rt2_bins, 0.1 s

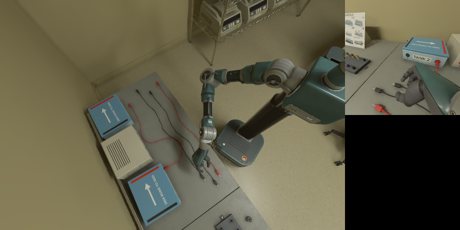R 523 -173 85, 16 59 -79, 96 -28 -1, 18, tips 14 24 124, 15 70 125, 7 43 74, -10 40 66, -22 39 59. Base. Camera 669 -237 1077, -27 -27 -92, -62 79 -5

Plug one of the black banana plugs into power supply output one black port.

0 133 129 123 128 128 128 207 128 128 128 128 128 128 128 128 128 128 128 128 128 128 128 128 128 128
